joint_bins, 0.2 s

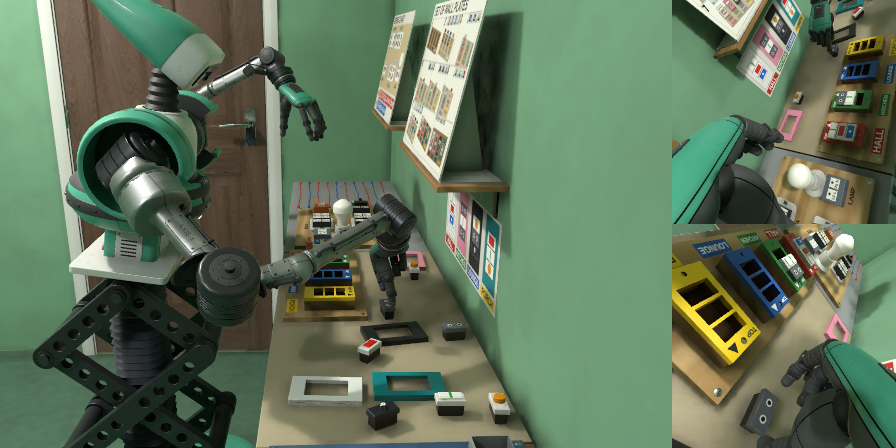R joints 54 42 -44 96 87 -78 -65, 511 -120 54, 17 4 -98, -15 99 1, 36, tips 15 11 125, 15 80 125, 7 44 74, -10 40 66, -21 39 60. L joints 100 113 -60 124 125 -82 -27, 320 369 302, 2 0 -100, -71 70 -1, 96, tips 15 12 123, 21 -106 124, 4 -106 125, -13 -107 122, -28 -104 102. Torso joints 218. Base. Camera 369 -1270 546, 3 96 -29, 100 -3 0

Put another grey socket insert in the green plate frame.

124 127 126 125 126 132 124 83 128 130 128 128 124 128 128 128 128 128 128 128 128 128 128 128 128 128 128 128 128 128 255 128 128 128 128 128 128 128 128 128 128 128 128 128 128 128 128 128 128 128
